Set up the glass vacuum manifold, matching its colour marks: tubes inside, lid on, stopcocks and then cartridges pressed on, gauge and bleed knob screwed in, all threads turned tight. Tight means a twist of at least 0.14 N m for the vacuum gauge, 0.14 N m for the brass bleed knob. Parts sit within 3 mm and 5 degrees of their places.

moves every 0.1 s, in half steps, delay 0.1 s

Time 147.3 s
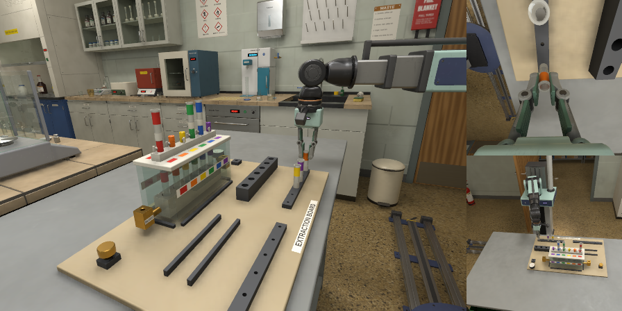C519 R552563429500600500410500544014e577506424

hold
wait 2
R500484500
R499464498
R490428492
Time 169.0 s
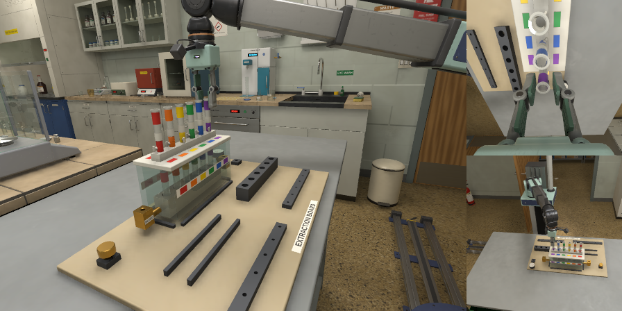C519 R481521418501600500411501545025e505469416

R501468502
R502462506
R502470514500496500500
R503502534500488500500
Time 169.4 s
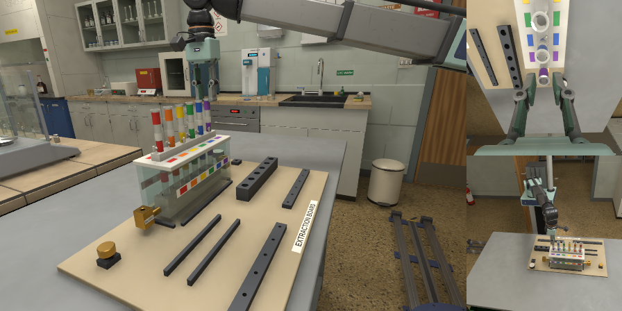C519 R482517418501600500411501545025e505466416

R503538559500478500530
R506576587500466500500
R507602606501456502500
R508616616501448502500
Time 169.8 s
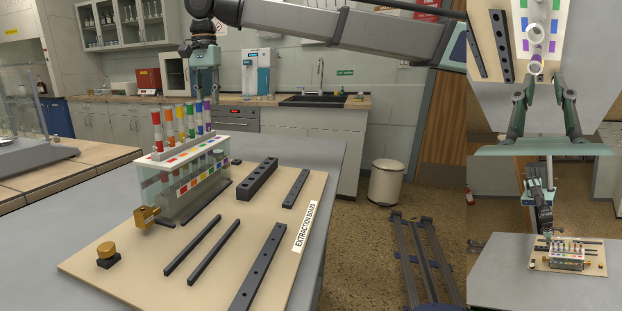C519 R482523428501600500406501533039e506469423

R509622620501446502500
R509628620500444500500
R510630617500444500500
R509624605500444500500
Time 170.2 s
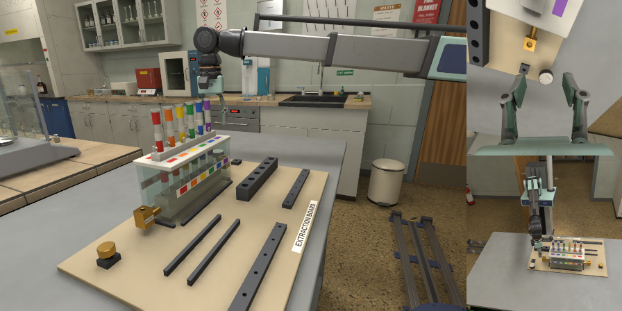C519 R483542446500600500400500505055e507485439

R507614591501448502500
R505592565501458502500
R502568541501470502500
R501540520
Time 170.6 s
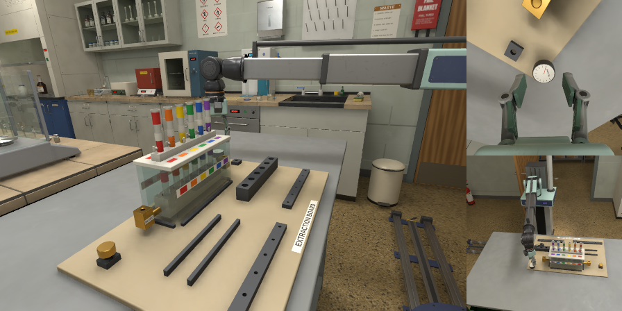C519 R484559460500600500402499478055e508501452

R502520508502492499500
hold
hold
R500500500
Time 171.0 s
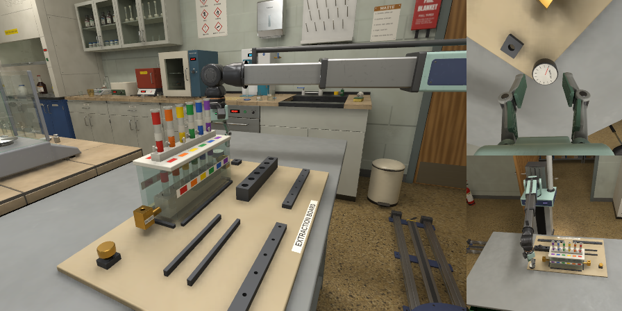C519 R484562461500600500404500473055e509506454

hold
R500502500
R498506501
R496514501
R496528501
R496540501
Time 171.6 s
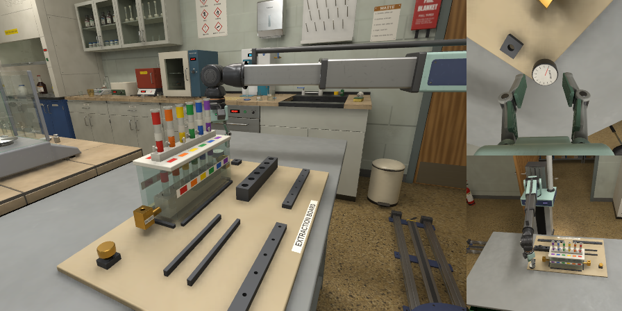C519 R484563461500600501404500473055e508507454

R498538501
R500530500
R500516500
hold
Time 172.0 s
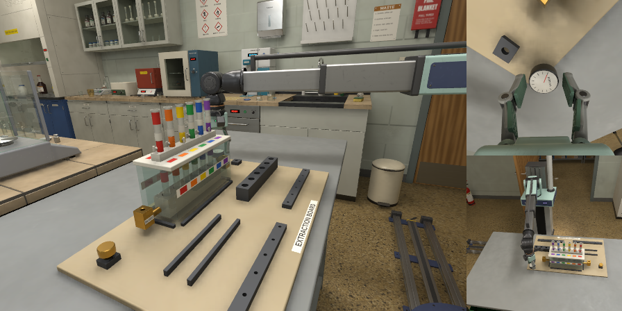C519 R484569461500600501404500473055e508511454

hold
R500502500500500500460
R500500500500500500460
R500500500500500500460
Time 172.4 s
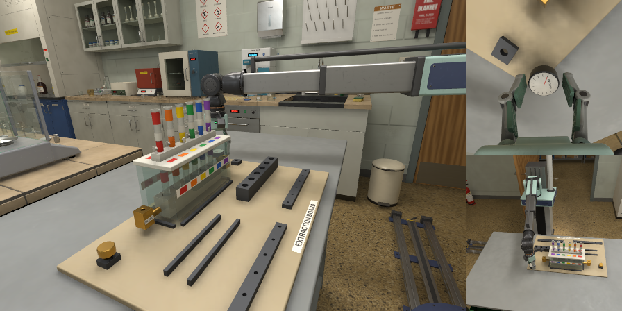C519 R484570461500600501404500473055e508512454

R500500500500500500460
R500500500500500500490
R500500500500500500490
R500500500500500500490
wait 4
R500484500
R501468498500498500500
